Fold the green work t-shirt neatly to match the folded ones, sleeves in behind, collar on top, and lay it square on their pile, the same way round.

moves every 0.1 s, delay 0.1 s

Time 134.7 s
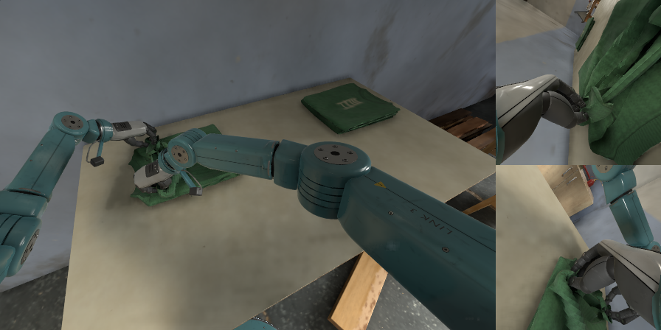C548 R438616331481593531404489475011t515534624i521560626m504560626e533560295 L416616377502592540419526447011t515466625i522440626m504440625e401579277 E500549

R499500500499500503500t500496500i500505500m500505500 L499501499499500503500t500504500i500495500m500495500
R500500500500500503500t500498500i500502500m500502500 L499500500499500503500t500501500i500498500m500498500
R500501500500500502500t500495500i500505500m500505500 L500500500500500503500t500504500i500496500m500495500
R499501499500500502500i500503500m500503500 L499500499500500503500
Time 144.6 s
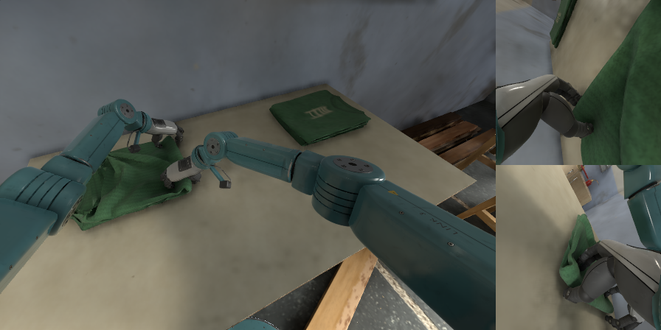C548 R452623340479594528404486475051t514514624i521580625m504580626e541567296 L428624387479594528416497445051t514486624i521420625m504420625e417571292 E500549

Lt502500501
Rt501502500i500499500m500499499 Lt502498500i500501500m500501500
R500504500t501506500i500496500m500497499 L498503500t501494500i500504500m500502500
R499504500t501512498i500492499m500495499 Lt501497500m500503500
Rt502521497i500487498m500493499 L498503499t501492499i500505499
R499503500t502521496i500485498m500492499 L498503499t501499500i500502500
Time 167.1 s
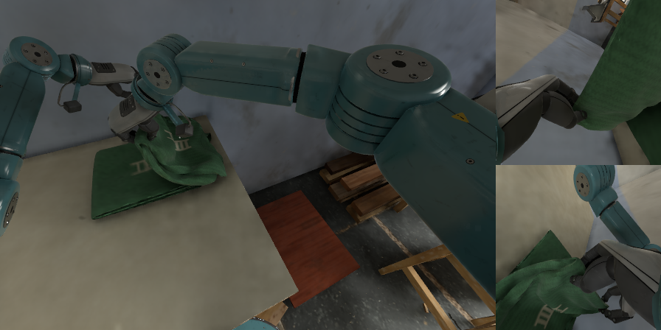C548 R443575337489590543403499476004t514541622i519560624m504560625e538530300 L421575384500588548419528449002t514461623i522444626m504443625e399564285 E500549

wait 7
R501500500 L501500500 B499501500
R502500501 L502500501 B499502500
R503500502 L503500501 B499503500
R505500502 L504500502 B498505500
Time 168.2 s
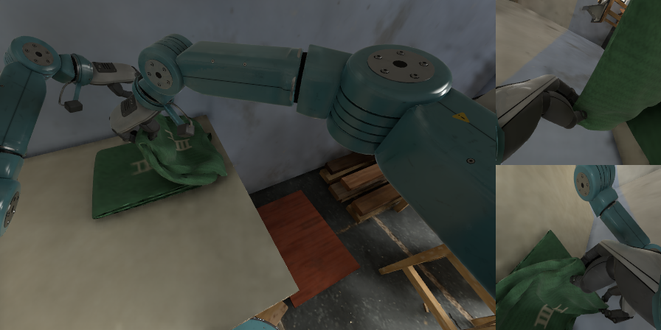C548 R444575338489590543403499476004t514541622i519560624m504560625e539530300 L422575385500588548419528449002t514461623i522444626m504443625e399564286 E500549

R506500503 L506500503 B497506500
R507499503 L507499503 B496507500
R508499504 L508500504 B496508500
R509500504 L509501505 B496509499
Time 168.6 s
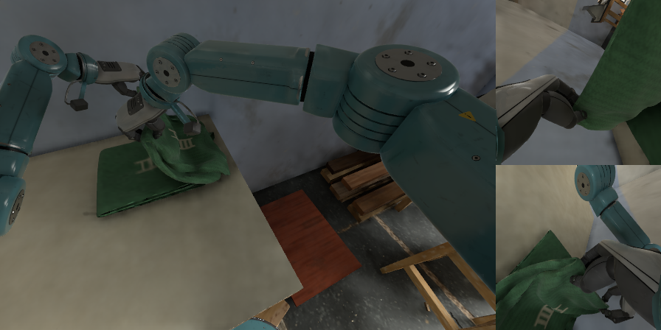C548 R447575339488590543403499476004t514541622i519560624m504560625e541530301 L425575386500588548418528449002t514461623i522444626m504443625e401564287 E500549

R510500505 L509501505 B495510499
R511500506 L511500505 B494511500
R512500505 L511499505 B494512500
R512500505 L512499506 B494512500
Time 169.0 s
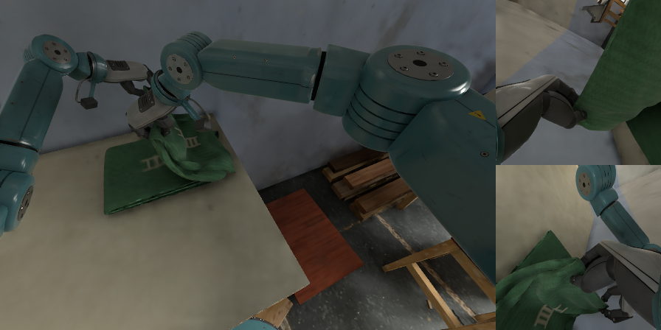C548 R451575341488590543403499476004t514541622i519560624m504560625e545531302 L428575388500588548419528449002t514461623i522444626m504443625e404563289 E500549

R513500507 L513500507 B494513499
R514499507 L514500506 B493513499
R514500507 L514500506 B493514500
R515500507 L514500507 B493514500
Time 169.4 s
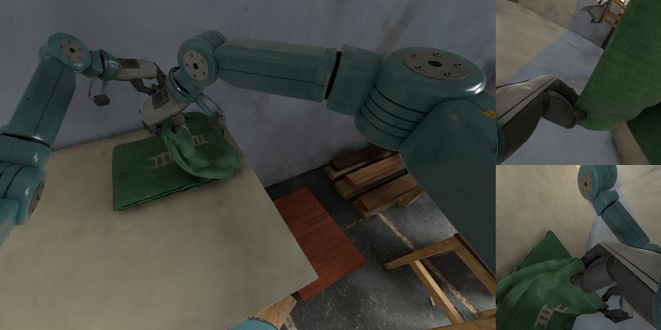C548 R457575344488589543403499476004t514541622i519560624m504560625e550531303 L435575391500588548418528449002t514461623i522444626m504443625e408562292 E500549

R515500507e511499502 L514500508 B493515500
R515500507e511497501 L515500507 B493515499
R514499507 L515499506 B493515499
R515500507 L515499507 B493514500
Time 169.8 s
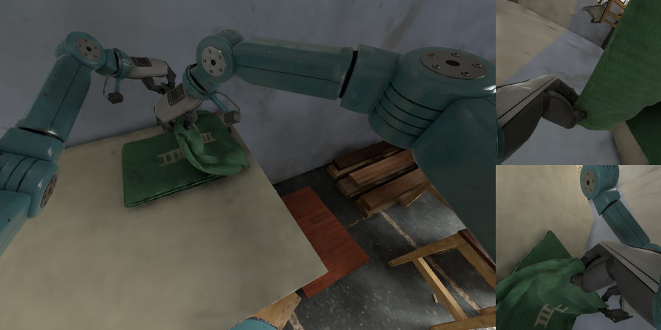C548 R463575347488589543403499476004t514541622i519560624m504560625e556531304 L441575394500588548419528449002t514461623i522444626m504443625e412561294 E500549

R515500507 L515500508 B493514500
R515500507 L514500507 B493514499
R514500507 L513500506 B493514499
R513500506 L513500506 B493513500
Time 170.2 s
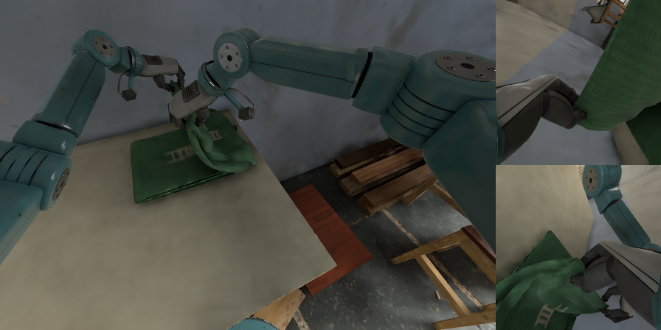C548 R470575350488590543403499476004t514541622i519560624m504560625e560533304 L447575397500588548419528449002t514461623i522444626m504443625e417559297 E500549

R512500506 L513500506 B493513500
R512500506 L512500506500499500500 B494512500
R511500506 L511499506 B495511500
R511500505 L510500506 B495510500
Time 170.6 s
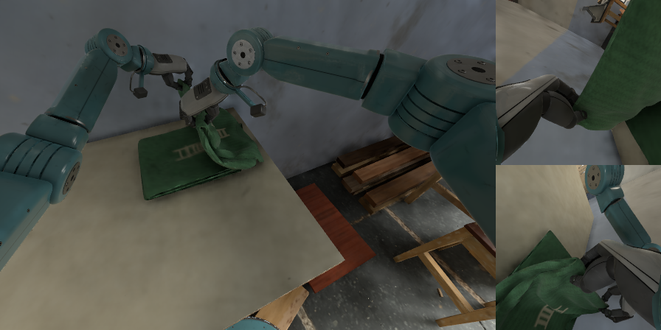C548 R475576353489589543403499476004t514541622i519560624m504560625e564534304 L452575400500588548419528448002t514461623i522444626m504443625e422557299 E500549

R510500505 L510500505 B495509499
R508499503 L508500503 B496508499
R507499504 L507499503 B497508500
R506500504 L506500503 B497507500
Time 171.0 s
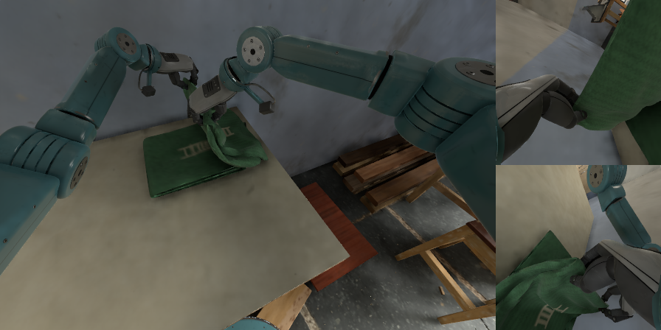C548 R478575355488590543403499476004t514541622i519560624m504560625e566534304 L456575401500588548419528448002t514461623i522444626m504443625e425556300 E500549

R505500503 L504500503 B497505500
R504500501 L504500502 B498503500
R503500501 B499502500
hold
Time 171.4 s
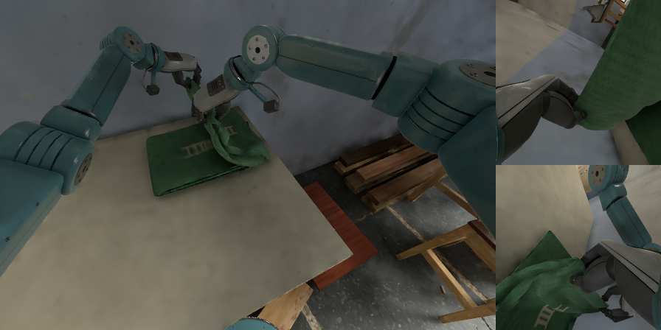C548 R480575355488590543403499476004t514541622i519560624m504560625e567535304 L457575402500588548419528448002t514461623i522444626m504443625e426555301 E500549

L500500500
hold
hold
hold
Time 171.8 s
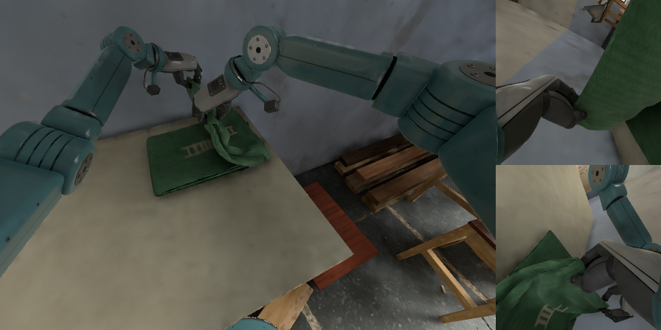C548 R480575356489590543403499476004t514541622i519560624m504560625e567535304 L457575402500588548419528448002t514461623i522444626m504443625e427555301 E500549

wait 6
R498502499 L498502499
R496505498 L496505498
R494507498500500499500 L494507498
R493507497 L494507498
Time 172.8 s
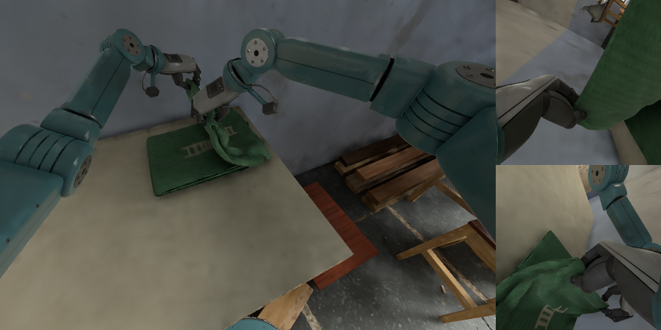C548 R478577355489590543403500476004t514541622i519560624m504560625e566535304 L456577402500588548419528448002t514461623i522444626m504443625e425556300 E500549

R493507497500500499500 L493507498500500499500
R493508497 L492507497
R492508497500500499500 L492509497
R491509496 L492510497
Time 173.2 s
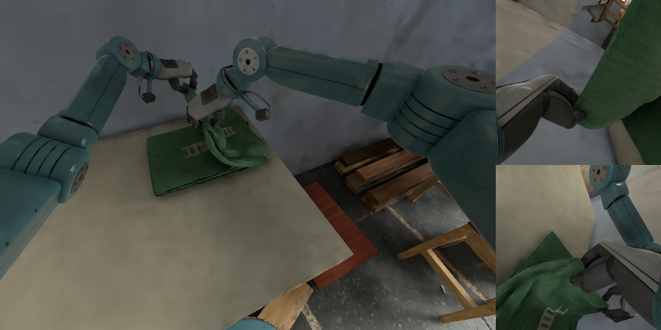C548 R475580354490590543403501476004t514541622i519559624m504560625e563536304 L453580401501588548419528448002t514461623i522444626m504443625e423559299 E500549

R490510496500500499500 L490510497
R490510496 L490510496
R490510496500500499500 L490510496500501499500
R490511496 L490511496
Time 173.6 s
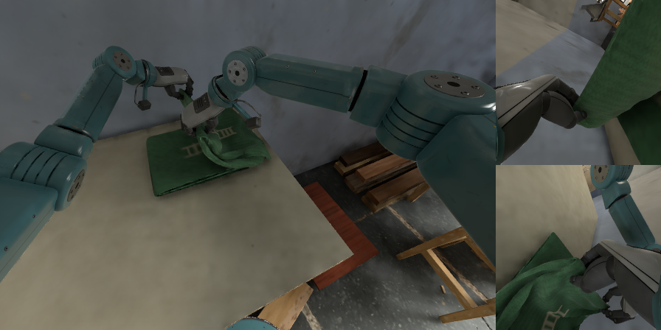C548 R471585352491590543403502476004t514541622i519559624m504560624e560538304 L449585399501588548419529449002t514461623i522444626m504443625e420562297 E500549

R489511496501500499500m500489495 L488512496499500499500
R488511495501500498500 L488511495
R488511495 L489512495
R488512494500500499500 L489512495
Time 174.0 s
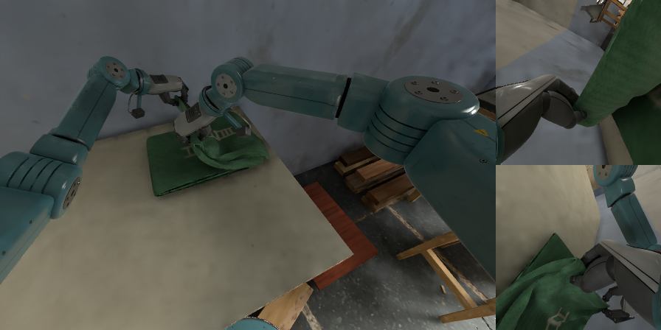C548 R466590350493590543403504476004t514540622i519559624m504560624e555540304 L444590397502588547419529449002t514461623i522444626m504443625e417565295 E500549

R489512495500500499500t505529485 L488512495500500499500
R488512495 L488512495
R487512495 L487512495500500499500
R488512495499500500500e487511498 L487512495500500499500
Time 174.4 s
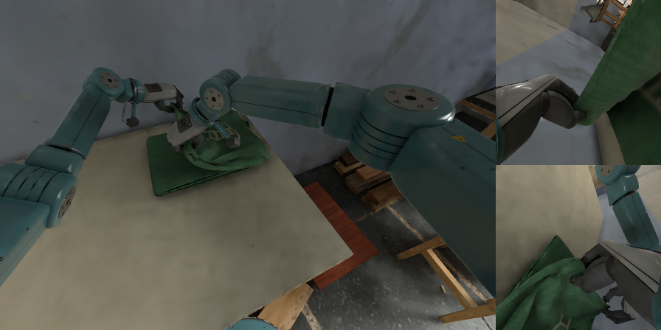C548 R461595348494590543403505476004t514540622i519560624m504560624e550543303 L439595395503588547420530449002t514461623i522444626m504443625e414569292 E500549

R488511495 L488512495
R488512495 L488512495500500499500
R488511495 L488511495
R488511495 L488511495500500499500
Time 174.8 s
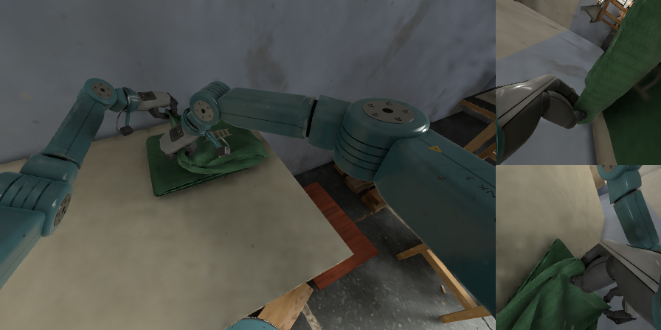C548 R456600346494590542403505476004t514540622i519560624m504560624e545546302 L434600393504588547420531449002t514461623i522444626m504443625e412571290 E500549

R488510494 L488510495500501499500
R489510495 L488510495
R489509495499500500500 L488510495499500499500
R489509495 L489509495
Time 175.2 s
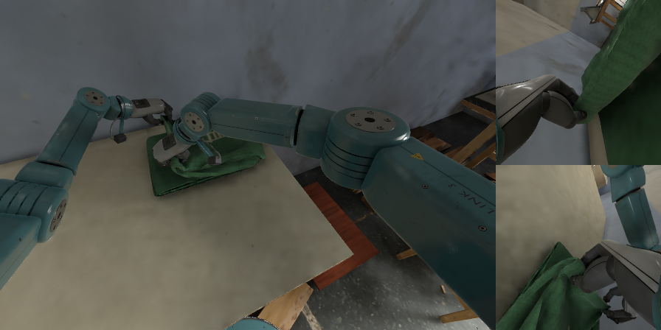C548 R452604344494590542403505476004t514540622i519560624m504560624e541548301 L430604391505588547420532449002t514461623i522444626m504443625e411572288 E500549

R489507495 L489508495
R490507496500500501500 L490507496
R490507496 L491506496
R491506496500501501500 L491506496
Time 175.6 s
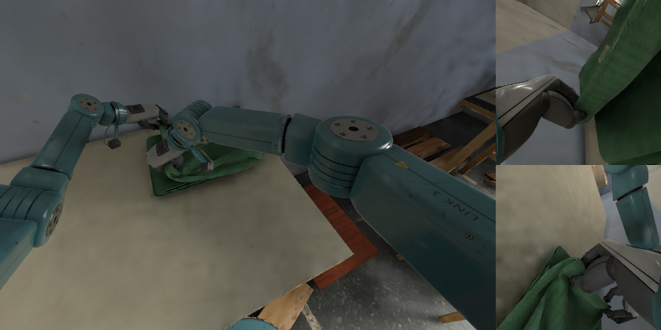C548 R447607342493591541403504476004t514540622i519560624m504560624e536551298 L425607389506588546420532449002t514461623i522444626m504443625e409574286 E500549

R491505496500501501500 L491505496
R492505497499500501500 L491505497
R493504497 L492505497
R494504497500500501500 L494504497
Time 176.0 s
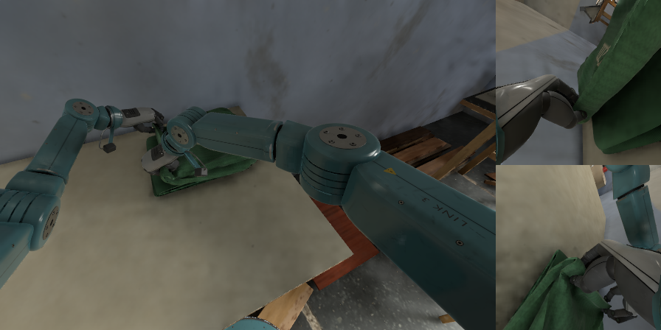C548 R444609340492591540403502476004t514540622i519560624m504560624e532553297 L421609387506588546420532449002t514461623i522444626m504443625e407575285 E500549

R496502498 L496502498
hold
hold
hold
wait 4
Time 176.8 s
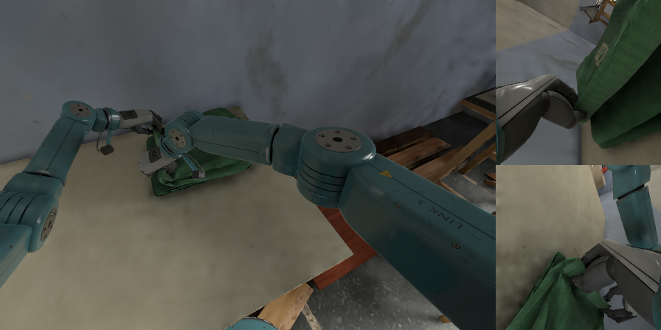C548 R443610340492591541403502476004t514541622i519560624m504560624e532553296 L420610387506588546420532449002t514461623i522444626m504443625e407575285 E500549

R498501499 L499501500
R496502499499500501500 L497502499
R494503498499500502500 L496502498
R494503498499500502500i501479491 L495503498
R494503498499500502500 L495503498
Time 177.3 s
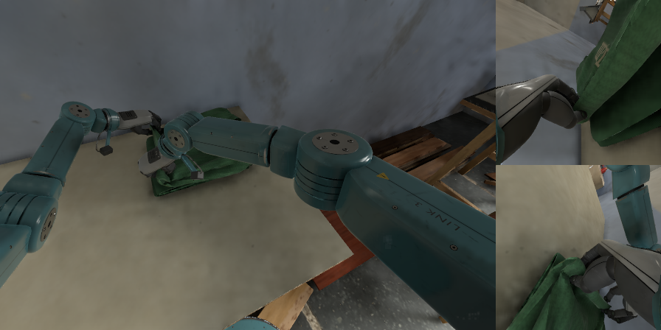C548 R441611339490591540403500476004t514541622i520560624m504560624e530555295 L419610386506588546420532449002t514461623i522444626m504443625e406575285 E500549

R493503498499500502500 L495504498
R493504497499500502500i492483493m501488495 L495504498t505468484
R495504497499500502500m501487495 L495504498
R496504498499500502500i492482492 L495505498
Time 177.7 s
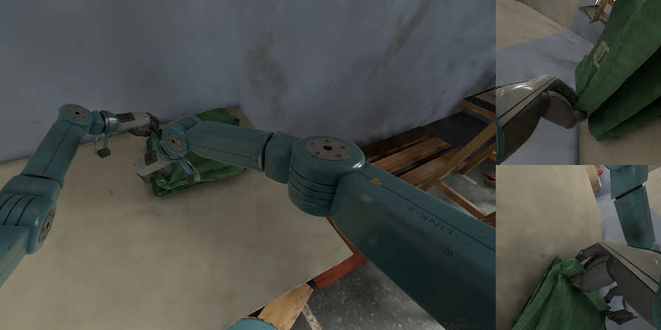C548 R438612339488591539403497476004t516540623i527557624m504561625e528556294 L417612386506588547420532449002t514461623i522444626m504443625e406575284 E500549

R497504499499500502500t505530485i497480491 L496505498
R497503499500500502500 L496504499m501513494
R498503500500500502500 L496504499500500500500
Rt507531485m501487494
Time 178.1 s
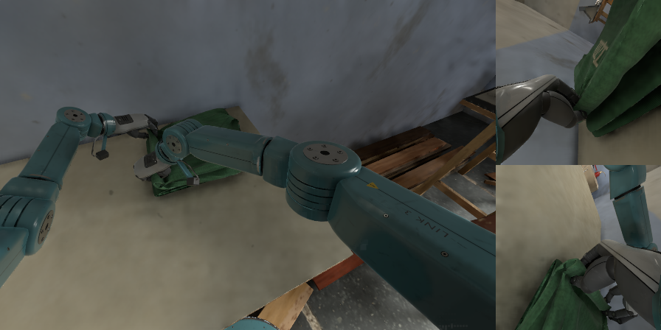C548 R437613338485591538403494476004t513540623i520558625m504560625e528558293 L416613385506588547420533449002t515461623i522444626m504443626e406575284 E500549

R499502500i500479491
hold
Ri500479490m500486494
Rt506531484
Ri501478490
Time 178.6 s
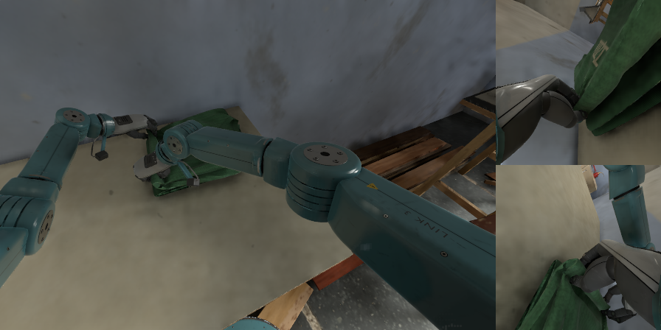C548 R437613338484591538403493476004t513540623i519558625m505560626e528558293 L415613385506588547420533449002t515461623i522444626m504443626e406575284 E500549

hold
Rt508527487i504481492m501488494 Lt505469485
R499501500499500501500t507522491i504485494m501490496 L498502500499500502500t503478491i498517493m500509496
R499500500t506520492i502486495m500491496 Lt501494498i499504497m500502498
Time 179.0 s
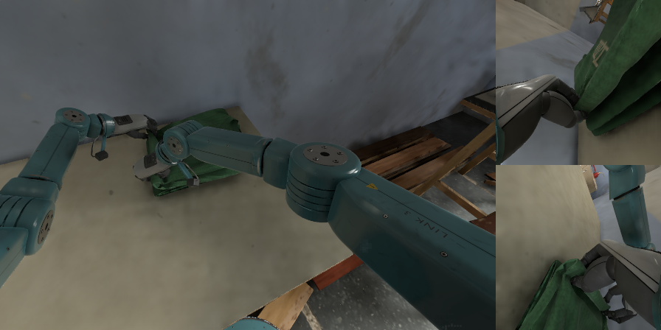C548 R437613338484591538403493476004t513540623i522558625m505560626e528558293 L415613385506588547420532449003t515461623i522444626m504443626e406575284 E500549

R499501500499500501500t503513496i498491497m500493497 L498501499499500503500t500503501i500498500m500498500
R499500499t502500499i499499499m500498498 L498500499499500503500t500505501i500497500m500497500
R499500499499500501500t502494501i500503500m500501499 L499499500499500502500t500506501i500496500m500496500
R499499500499500502500t503493501i500503500 L500499501499500502500
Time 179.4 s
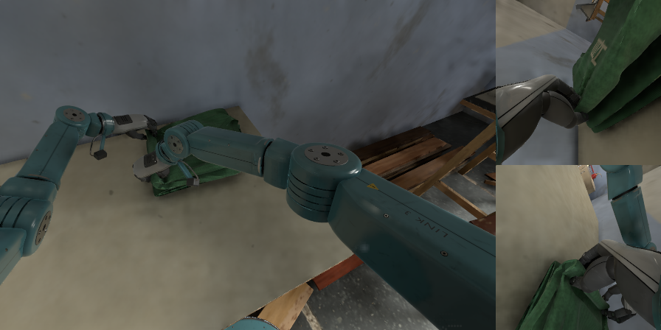C548 R436613338483591537403491476009t513536623i521559625m504561625e528558293 L415613385503589545419529449012t515467625i521440626m504440626e405575284 E500549

Rt503492501i500505500m500503499 L500499500499500502500t501505500i500495500m500496500
R500499500500500501500t503492501i500505500m500503500 L500498500499500502500t500502500i500496500
R500499500500500501500t503491500m500505500 L500498500499500502500t500503500i499494500m500496500
R500499500499500501500t503492500i500503500 L500498500499500503500i500497500
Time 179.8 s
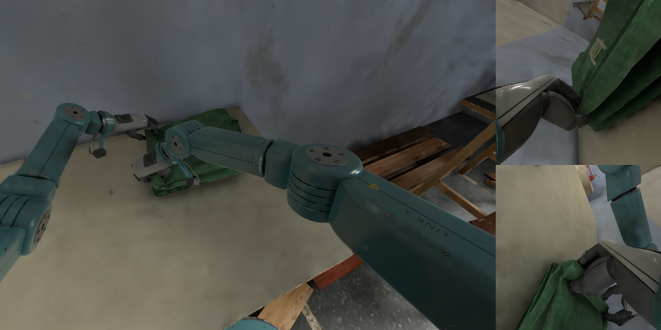C548 R436612338481591536403489476021t515529624i521565625m504565625e529559294 L415612385500590544418525448020t515471625i521434625m504436625e405574284 E500549

R499499500499500502500t502492500i500503500m500503500 L499498500t500504500i500497500m500496500
R499499499t501492500i500504500m500503500 L499498500499500502500i500499500
R500499500500500501500t501493500i500504500m500503500 L499498500499500502500t500504500i500497500m500496500
R499499500500500501500t501494500i500503500m500503500 L499498500499500502500i500498500m500498500
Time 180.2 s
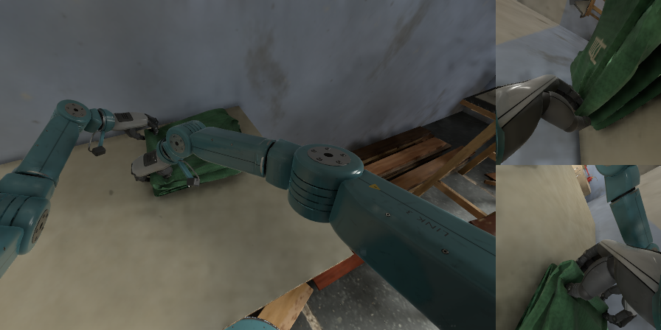C548 R436612337479591535404487476033t516521624i521569625m504569625e529559294 L414612384497590543417522448028t515475625i521431625m504432625e404574284 E500549

R495498498499500503500 L495499498499500503500t500503500i500497500m500497500
R492498496499500504500t500496500i500502500m500502500 L492498496499500503500
R491497495499500504500t500498501 L491497494500500503500t500502500i500498500m500498500
R491496496499500504500i500502500m500503500 L491496495500500503500t500502500i500498500m500498500
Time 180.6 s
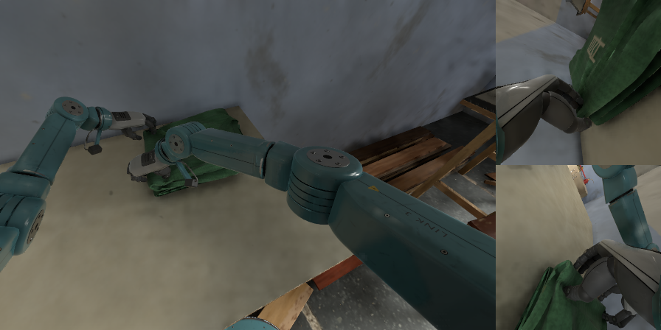C548 R433611336475591534404482477041t516516624i521572625m504572625e529560293 L411611383493590542417518448034t515477625i521428625m504429625e402573283 E500549

R492494497499500504500m500502500 L491495495499500504500t500503500i500498500m500498500
R495492498499500504500i500502500m500502500 L493493496499500504500i500498500m500498500
R497489498t500502500i500502500 L495490496499500503500m500498500
R499486498i500503500m500502500e505490505 L495487496499500502500t501502500i500498500m500498500
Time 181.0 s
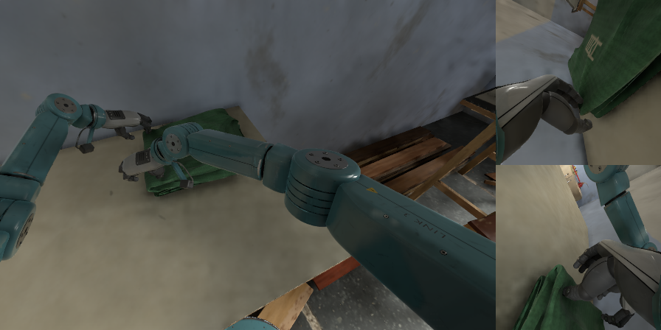C548 R430607335470590533405477477043t516516625i521574625m504574625e529560293 L408608381488591541416513447038t515480625i521426625m504426626e400573281 E500549

R499482498500500501500t499502500i500502500e506487507 L496483496499500502500t501502500m500498500
R500481497t499500500i500502500m500503500 L497482496499500502500t500503500i500498500m500498500
R500481496 L497481496499500503500i500498500m500498500
R501482496499501500500t500498500i500502500m500502500 L496481495499500503500t500502500i500498500m500498500
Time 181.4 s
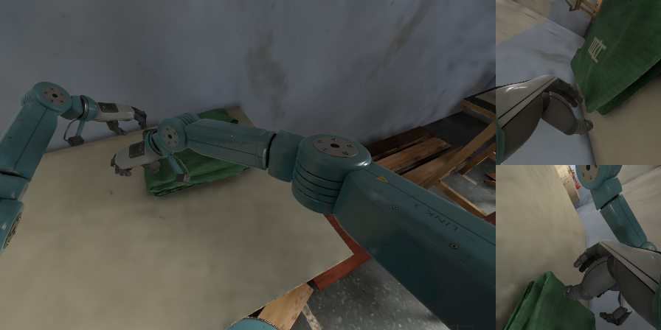C548 R430599334470589533406476477044t515517625i521577625m504577625e531555296 L406600379485591540416509447043t515483625i521424626m504424626e397570281 E500549

R502484496499502500500 L496482494499499501500
R504486495498504500500m500501500 L496484493499498499500t500502500i500499500m500499500
R506487495498505499500 L496485492499497499500i500499500
R508488493498505499500i500501500 L496486490499497499500i500499500m500499500e489495491
